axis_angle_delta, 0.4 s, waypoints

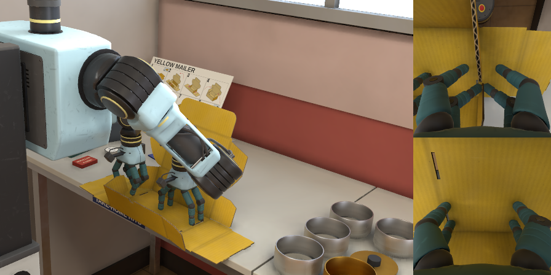R 416 -62 795, 0 0 -100, 0 100 0, 103, tips 19 -60 131, 19 59 131, -19 59 131, -19 -59 131. L 392 118 818, 0 0 -100, 4 100 0, 43, tips 19 30 131, 19 -30 131, -19 -7 126, -19 9 127. Base. Camera -592 -978 1520, 72 60 -35, 65 -76 6

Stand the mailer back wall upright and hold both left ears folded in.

right position: -0.1 -0.2 -1.1; rotation: -0.27 0.15 0.95 0.3; gripper: 10.0; thumb: 0.0 0.2 0.1; index: 0.0 -0.2 0.1; middle: 0.0 -0.1 0.1; ring: 0.0 0.1 0.1
left position: 0.1 0.0 -0.1; rotation: -0.15 0.99 0.01 0.1; gripper: 1.5; thumb: 0.0 -1.7 -0.1; index: 0.0 1.3 -0.3; middle: 0.0 0.6 -0.3; ring: 0.0 -0.7 -0.3
base: 0.0 0.0 0.0
